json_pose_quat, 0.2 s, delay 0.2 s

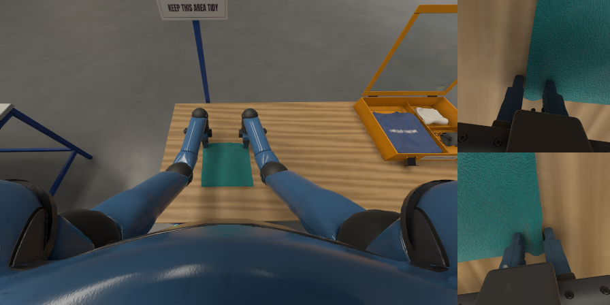R 600 -100 14, -8 0 -100, 100 0 -8, 28. L 602 140 14, -8 0 -100, -100 -2 8, 28. Base. Head 0 60. Camera 96 0 788, 50 0 -87, 0 -100 0
{"right": {"position": [0.600, -0.100, 0.014], "rotation": [0.028, -0.707, -0.706, 0.028], "gripper": 0.028}, "left": {"position": [0.602, 0.140, 0.014], "rotation": [0.028, 0.714, -0.699, -0.027], "gripper": 0.028}, "base": [0.000, 0.000, 0.000], "head": [0.001, 1.048]}

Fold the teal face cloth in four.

{"right": {"position": [0.595, -0.100, 0.010], "rotation": [0.033, -0.707, -0.706, 0.032], "gripper": 0.020}, "left": {"position": [0.597, 0.140, 0.010], "rotation": [0.031, 0.714, -0.699, -0.030], "gripper": 0.020}, "head": [0.003, 1.046]}
